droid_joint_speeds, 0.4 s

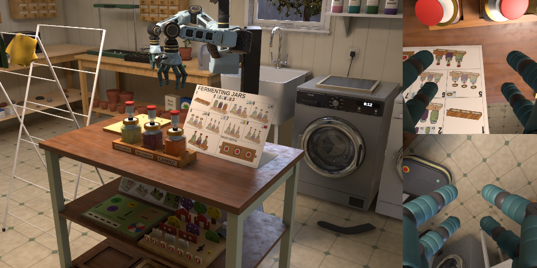R joints -49 133 44 103 -66 72 -72, 474 -251 231, 0 0 -100, 39 -92 0, 22, tips 19 -19 131, 19 19 131, -19 19 131, -19 -19 131. L joints 68 119 -59 100 -78 99 -51, 253 596 311, 0 0 -100, 82 -58 0, 69, tips 19 43 131, 19 -43 131, -19 -43 131, -19 42 131. Torso joints 751. Base. Camera 25 2218 678, 6 -94 -34, -100 -7 1

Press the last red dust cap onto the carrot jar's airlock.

done
